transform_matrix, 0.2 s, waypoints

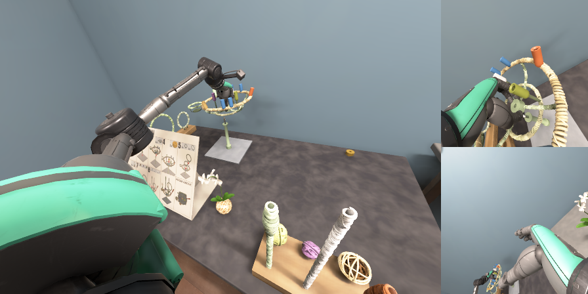R 471 -222 535, 12 99 4, 99 -12 -5, 96, tips 15 -12 123, 21 106 124, 4 106 125, -13 107 122, -28 104 102. L 614 587 251, 4 12 -99, -89 -45 -9, 23, tips 15 -28 124, 24 -65 125, 5 -67 125, -10 -43 56, -22 -42 51. Base. Head 48 28. Camera 153 69 520, 48 66 -57, 73 -67 -15
right matrix: 0.045 0.992 0.120 0.471 -0.046 -0.118 0.992 -0.222 0.998 -0.051 0.041 0.535; gripper: 0.096; thumb: 0.015 -0.012 0.123; index: 0.021 0.106 0.124; middle: 0.004 0.106 0.125; ring: -0.013 0.107 0.122; little: -0.028 0.104 0.102
left matrix: 0.456 -0.889 0.041 0.614 -0.885 -0.449 0.121 0.587 -0.089 -0.091 -0.992 0.251; gripper: 0.023; thumb: 0.015 -0.028 0.124; index: 0.024 -0.065 0.125; middle: 0.005 -0.067 0.125; ring: -0.010 -0.043 0.056; little: -0.022 -0.042 0.051
base: 0.000 0.000 0.000
head: 0.843 0.481

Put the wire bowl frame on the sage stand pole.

right matrix: 0.048 0.991 0.124 0.471 -0.045 -0.122 0.992 -0.223 0.998 -0.053 0.039 0.535
left matrix: 0.449 -0.892 0.058 0.606 -0.887 -0.438 0.145 0.606 -0.104 -0.116 -0.988 0.239; gripper: 0.008; thumb: 0.018 -0.055 0.114; index: 0.022 -0.053 0.121; middle: 0.005 -0.054 0.119; little: -0.021 -0.041 0.052
head: 0.842 0.480
